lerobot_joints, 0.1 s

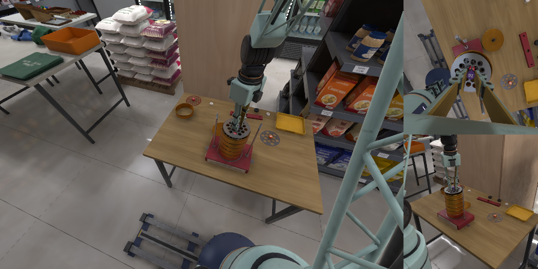R joints -24 26 124 -1 32 -40, 577 236 306, -1 -1 -100, 90 -44 -1, 24. Torso joints 166. Base. Camera 51 236 854, 58 21 -79, 34 -94 0
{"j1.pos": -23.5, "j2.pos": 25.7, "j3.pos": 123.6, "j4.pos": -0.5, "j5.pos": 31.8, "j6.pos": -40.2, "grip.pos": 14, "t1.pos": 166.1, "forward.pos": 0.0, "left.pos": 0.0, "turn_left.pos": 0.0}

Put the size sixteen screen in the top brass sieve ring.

{"j1.pos": -23.3, "j2.pos": 26.0, "j3.pos": 124.0, "j4.pos": -0.2, "j5.pos": 30.1, "j6.pos": -40.7, "grip.pos": 12, "t1.pos": 166.2, "forward.pos": 0.1, "left.pos": 0.2, "turn_left.pos": 0.0}
